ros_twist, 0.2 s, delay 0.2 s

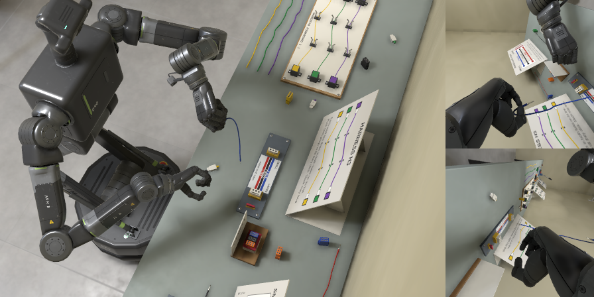R 497 -117 151, 87 0 -50, -1 100 0, 8, tips 17 31 106, 18 63 108, 6 43 74, -10 40 66, -22 39 60. L 510 15 372, 75 14 -65, -18 98 0, 0, tips 18 -37 107, 19 -52 108, 6 -45 62, -10 -43 56, -22 -42 51. Base. Camera 862 -722 1724, -21 43 -88, 92 39 -4

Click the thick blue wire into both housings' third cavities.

right_twist: {linear: {x: 0.000, y: 0.000, z: 0.000}, angular: {x: 0.00, y: 0.00, z: 0.00}}
right_gripper: {position: 0.008}
right_thumb: {thumb_x: 0.000, thumb_y: 0.000, thumb_z: 0.000}
right_index: {index_x: 0.000, index_y: 0.000, index_z: 0.000}
right_middle: {middle_x: 0.000, middle_y: 0.000, middle_z: 0.000}
right_ring: {ring_x: 0.000, ring_y: 0.000, ring_z: 0.000}
right_little: {little_x: 0.000, little_y: 0.000, little_z: 0.000}
left_twist: {linear: {x: 0.001, y: 0.000, z: -0.003}, angular: {x: 0.00, y: 0.00, z: 0.00}}
left_gripper: {position: 0.000}
left_thumb: {thumb_x: 0.000, thumb_y: 0.000, thumb_z: 0.000}
left_index: {index_x: 0.000, index_y: 0.000, index_z: 0.000}
left_middle: {middle_x: 0.000, middle_y: 0.000, middle_z: 0.000}
left_ring: {ring_x: 0.000, ring_y: 0.000, ring_z: 0.000}
left_little: {little_x: 0.000, little_y: 0.000, little_z: 0.000}
cmd_vel: {linear: {x: 0.000, y: 0.000}, angular: {z: 0.00}}
